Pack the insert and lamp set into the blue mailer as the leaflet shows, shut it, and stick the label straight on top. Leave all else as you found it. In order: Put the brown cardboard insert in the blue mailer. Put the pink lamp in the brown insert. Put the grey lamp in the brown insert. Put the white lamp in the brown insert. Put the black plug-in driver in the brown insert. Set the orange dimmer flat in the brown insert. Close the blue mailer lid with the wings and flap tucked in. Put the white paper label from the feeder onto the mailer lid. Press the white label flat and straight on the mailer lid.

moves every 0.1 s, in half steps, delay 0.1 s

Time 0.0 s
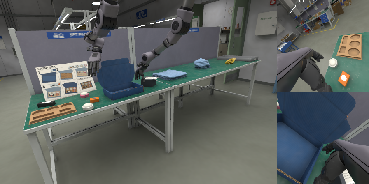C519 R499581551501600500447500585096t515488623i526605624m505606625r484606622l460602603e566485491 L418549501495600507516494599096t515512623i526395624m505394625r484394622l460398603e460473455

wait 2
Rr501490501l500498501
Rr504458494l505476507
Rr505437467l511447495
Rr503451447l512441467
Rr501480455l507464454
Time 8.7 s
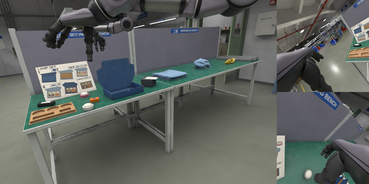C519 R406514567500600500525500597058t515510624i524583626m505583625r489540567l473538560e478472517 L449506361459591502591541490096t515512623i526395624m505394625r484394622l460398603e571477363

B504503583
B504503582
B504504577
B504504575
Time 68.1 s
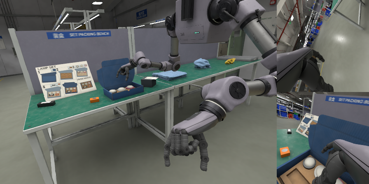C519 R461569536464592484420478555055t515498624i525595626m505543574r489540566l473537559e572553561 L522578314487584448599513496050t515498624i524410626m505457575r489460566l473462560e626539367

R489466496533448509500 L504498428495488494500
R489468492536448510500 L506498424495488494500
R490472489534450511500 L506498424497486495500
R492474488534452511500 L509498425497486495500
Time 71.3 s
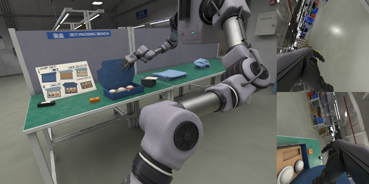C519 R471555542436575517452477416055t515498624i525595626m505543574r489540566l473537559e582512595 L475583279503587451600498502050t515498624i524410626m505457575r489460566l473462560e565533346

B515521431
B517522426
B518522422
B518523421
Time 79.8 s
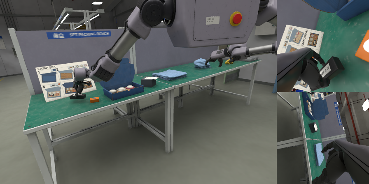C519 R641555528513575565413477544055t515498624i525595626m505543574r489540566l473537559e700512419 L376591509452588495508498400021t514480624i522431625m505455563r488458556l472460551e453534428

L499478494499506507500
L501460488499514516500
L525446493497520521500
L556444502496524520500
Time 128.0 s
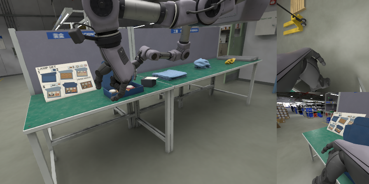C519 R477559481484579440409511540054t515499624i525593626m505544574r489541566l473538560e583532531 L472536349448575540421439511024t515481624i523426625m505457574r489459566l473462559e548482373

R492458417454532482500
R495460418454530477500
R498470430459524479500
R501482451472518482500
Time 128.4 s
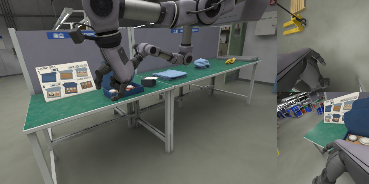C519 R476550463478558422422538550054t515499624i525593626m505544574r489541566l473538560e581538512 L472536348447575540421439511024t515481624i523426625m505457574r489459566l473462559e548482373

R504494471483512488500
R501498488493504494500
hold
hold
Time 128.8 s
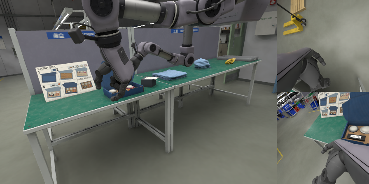C519 R476549460477553419427547551054t515499624i525593626m505544574r489541566l473538560e581538507 L472536349448575540421439511024t515481624i523426625m505457574r489459566l473462559e548482373

R500500500500500500500
B501500498
B502502493
B504504486
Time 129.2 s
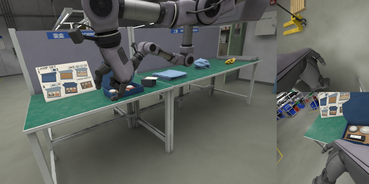C519 R476549460477553419428547551054t515499624i525593626m505544574r489541566l473538560e581538507 L471536349448575540422439512024t515481624i523426625m505457574r489459566l473462559e547482374

B507506478
B510508470
R498500501 B512510463
B513511456
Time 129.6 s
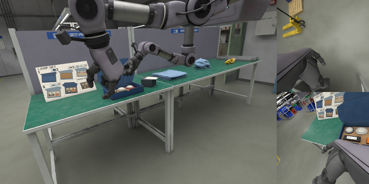C519 R475549468469553421433547558054t515499624i525593626m505544574r489541566l473538560e584538505 L459536358452575545423439520024t515481624i523426625m505457574r489459566l473462559e539482375

B515513450
B518514445
B520516438
B522517432
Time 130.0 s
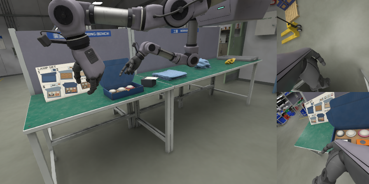C519 R475549481458553427443547567054t515499624i525593626m505544574r489541566l473538560e589538500 L443536374459575552427439531024t515481624i523426625m505457574r489459566l473462559e523482379

B522517429
B524519424
B525520421
B526520419
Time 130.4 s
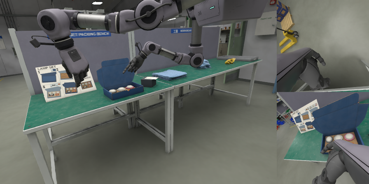C519 R479549499443553438459547578054t515499624i525593626m505544574r489541566l473538560e594538493 L425536402472575559435439546024t515481624i523426625m505457574r489459566l473462559e503482389

B527520416
B528521413
B528521414
B528522413
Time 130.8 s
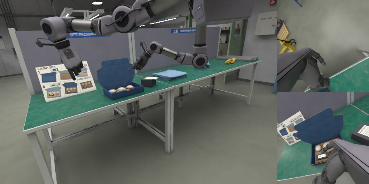C519 R489549520428553456482547587054t515499624i525593626m505544574r489541566l473538560e598538484 L410536442490575565451439562024t515481624i523426625m505457574r489459566l473462559e484482406

B528521415
B527520416
B526520418
B525519422
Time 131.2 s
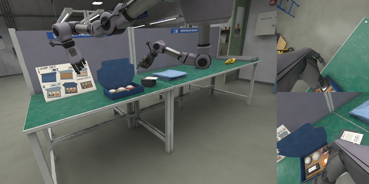C519 R502549536419553475504547588054t515499624i525593626m505544574r489541566l473538560e599538474 L407536480506575566468439573024t515481624i523426625m505457574r489459566l473462559e470482426

B524519425
B523518429
B521517433
B519515440
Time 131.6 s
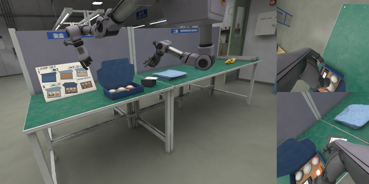C519 R515549545416553491520547586054t515499624i525593626m505544574r489541566l473538560e598538466 L410536508518575563482439577024t515481624i523426625m505457574r489459566l473462559e461482446

B517514445
B516513450
B514511456
B511509464
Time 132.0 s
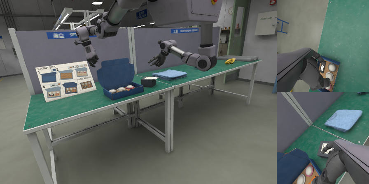C519 R526549551415553503533547582054t515499624i525593626m505544574r489541566l473538560e596538460 L417536530527575560493439579024t515481624i523426625m505457574r489459566l473462559e458482461

B509507472
B507506479
B504504486
hold
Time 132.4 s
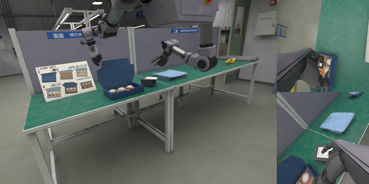C519 R531549553416553509538547580054t515499624i525593626m505544574r489541566l473538560e595538457 L421535539531575558499439579024t515481624i523426625m505457574r489459566l473462559e458482468

hold
hold
hold
R496488511491510504500t500501500i500498500
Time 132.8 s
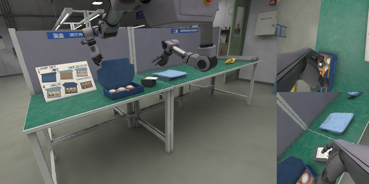C519 R531549553416553509539547579054t515499624i525593626m505544574r489541566l473538560e595538457 L421536539531575558499439579024t515481624i523426625m505457574r489459566l473462559e458482468

R489476523481520511500t500505500i499495500
R472468544472528515500t500508500i499492500
R456466558464534517500t500510500i499490500
R439462568460538519500t500511500i499489500
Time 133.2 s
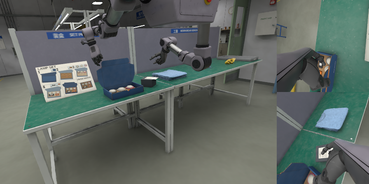C519 R526543562413547516546565560042t515507624i524584626m505544574r489541566l473538560e586538469 L421536539531575558499439579024t515481624i523426625m505457574r489459566l473462559e458483468

R430464568461534516500t500511500i499489500
R422462565459530512500t500509500i499495500
R418460561460528510500t500501500i499496500
R414458551460524505500t500501500
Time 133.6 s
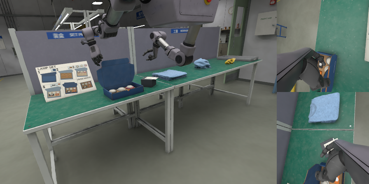C519 R510535576413543523549583527026t515518624i523575626m505544574r489541566l473538560e565530488 L421536539531575558499439579024t515481624i523426625m505457574r489459566l473462559e458483468

R409456542461520503500t500499500i500497500
R408454530462518498500t501509499i499491498m500500499r500500499l500500499
R406456520459516493500t500502500i500501500m500500501r500499500l500499500
R409466503455512484500
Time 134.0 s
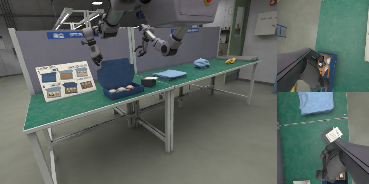C519 R491526583416551521551586495019t515522624i522569625m505544574r489540565l473538559e545513504 L421536539531575558499439579024t515481624i523426625m505457574r489459566l473462559e458483468

R422484488454508477500r500500501
R448518474455504470500
R479550465461502469500l500501500
R501558469473500475500
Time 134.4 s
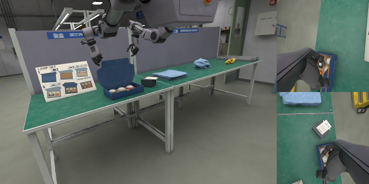C519 R479529578429570505565569467024t515519624i523574626m505544575r489540566l473537560e533494512 L421536539531575558499439579024t515481624i523426625m505457574r489459566l473462559e458482468

R510546478483500483500
R508524489492500493500
R503510496
hold
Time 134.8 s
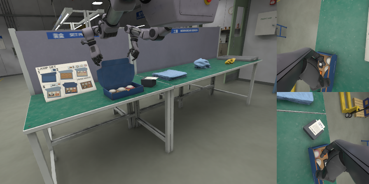C519 R481536575434575499570561462024t515519624i523574626m505544575r489540566l473538560e532492513 L421536539531575558499439579024t515481624i523426625m505457574r489459566l473462559e458482468

hold
R487512491 L513512505
R472524482500498500500 L525524510
R464530475503496501500 L535532513501500502500
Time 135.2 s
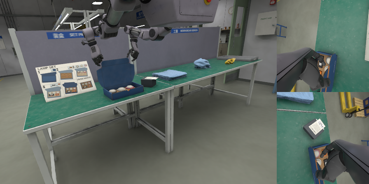C519 R478538573434575499570561463024t515519624i523574626m505544575r489540566l473538560e531492511 L424538540531575558499439579024t515481624i523426625m505457574r489459566l473462559e459483468

R466526479505492502500 L532528512504504505500
R479518483511484506500 L522518505511514508500
R496506491518478511500 L508506498518522511500
R504502494522474514500 L505502496522526514500
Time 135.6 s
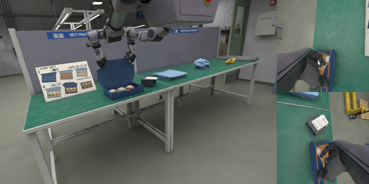C519 R473542570431572498571566475024t515519624i523574626m505544575r489540566l473538560e529496506 L428542541532572561509434574024t515481624i523426625m505457574r489459566l473462559e465493466

R506502493522472514500 L506502493522528514500
R507502490520472515500 L505502491521528512500
R510504489517472517500 L504504485521528508500
R512504488515472517500 L505504482522528505500
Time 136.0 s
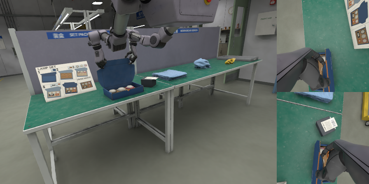C519 R475542567424565493565576500025t515519625i523574626m505544575r489540566l473538560e533506500 L429542539539565565529424559024t516481624i523426625m505457574r489459566l473462559e469504460

R512504488515472517500 L506504484522528505500t499500500
R511506490517472517500i500499500 L505506487521528508500
R509506491520472515500 L504506489521528512500
R506506493521472512500 L503506492520528515500
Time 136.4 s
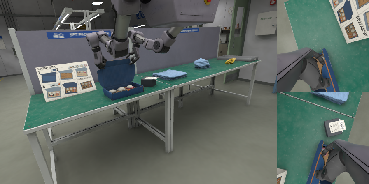C519 R477543565420558484554581522026t517517625i523574626m505544575r489540566l473538560e537514495 L431543536549558565544419539025t517482624i523427625m505457574r489459566l473462559e471512454

R505506496522470510500t497502499 L503506492518530516500t497498500
R503506496523470507500t496503499 L502506495517530517500t496497500
R503506496524472504500t495504499 L503506496514528520500t495497500
R500506496526474499500 L504508498511526524500t494497500i500499501
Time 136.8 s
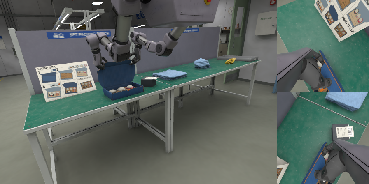C519 R478544563422558477543577548025t518518624i523573625m505544575r489540566l473538560e540518491 L432544534555558560562424518025t518482625i523427625m505457574r489459566l473462559e474516450

R500510496526476494500t494504499i500501500 L505512497506524526500t494497499
R499524494513482490500 L505524497494518516500t493497499
R502536495495490485500t494503499 L505536497483510501500
R498536501483500483500t496503500 L501538502479500492500t495497499
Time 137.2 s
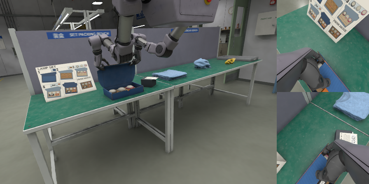C519 R479548562429565473542570557025t513518624i523573625m505544574r489540566l473538560e539518489 L432548534556565552570430514025t513482624i523427626m505457574r489459566l473462559e476516451

R496530506482506484500 L497530504480494490500t498496499
R497518504487506491500t500504500 L497518504486494493500
Rt502505500m500499500 Lt501495499i500500499
Rt503505500 Lt503495500
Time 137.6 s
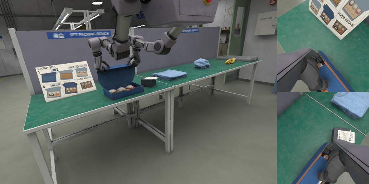C519 R478552563432567469549572549025t511518624i523574625m505544575r489540566l473538560e537514494 L432551534558567547566428522025t510482624i523426626m505457574r489459566l473462559e473512454

Rt503505500 L501504497
Rt503505500 Lt503495500
Rt503505500 Lt503494500
Rt503503500i500502500 Lt503497500i500497501
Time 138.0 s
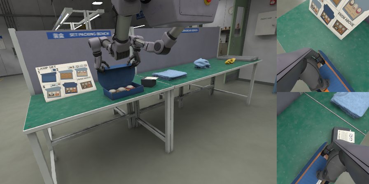C519 R478552563432567469548572549024t514519625i523574625m505543574r489540566l473538560e537514494 L432552534558567547566428522025t514482624i523426625m505457574r489459566l473462559e473512454

R504504503502502495500t503498500i501506500 L496504497495498503500t502502500i500494500
R507502506502504490500t502493500i501508500 L491502495491496504500t502507500i501491500
R508500507501504488500t502489500i501510500 L489502496490496507500t501510500i501490500
R509500509500504487500t501487499i501510500 L487500495490496507500t501513500i501489500
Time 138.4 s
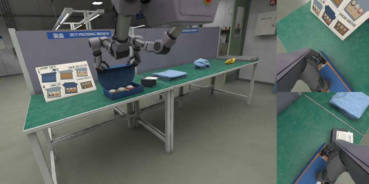C519 R479552564435570470553569549037t516510625i524582626m505543574r489540566l473538560e536513494 L430552534555571545567431526039t516491624i524417626m505457574r489459566l473462559e473511455

R509502509500504487500t501485499i501511500 L489500494490496507500t500514499i501490500
R510498511502502486500t500485499i501510500 L487500495488496508500t500514499i501491500
R509500509502502486500t500489499 L488500497488498508500t500510499
R510498511502502486500 L488498497488498508500t499504500i500498500
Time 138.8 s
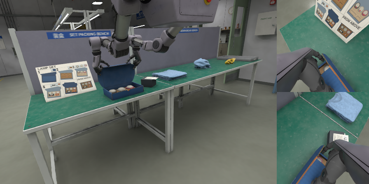C519 R482552566442577472560563549063t516491623i525595626m505543574r489540566l473538560e535511496 L427552532550577540570437533063t516509623i525405626m505457574r489459566l473462559e472509457

R510498511502502486500t499500500 L488498497486498509500
R510498511503502483500t499503501 L487498495486498509500t500496501
R509498509504500485500t499505501 L488498497489500510500t500492502
R508500507505498487500t499508502 L490500498489502510500t500490502
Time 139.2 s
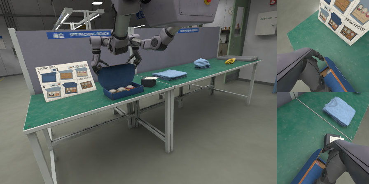C519 R484551569450583474567556549066t515488623i525596626m505543574r489540566l473538560e533507498 L424551532545583534573444538066t515512623i525405626m505457574r489459566l473462559e471505460

R507500506505496487500t500509502 L493500499489504510500t500489502
R503500505505494487500t500510502 L493500499491506509500t501488502
R503500505505494487500t500511502 L495500498492508511500t501488502
R504500505506492489500t501512502 L495500498490508511500t501488502
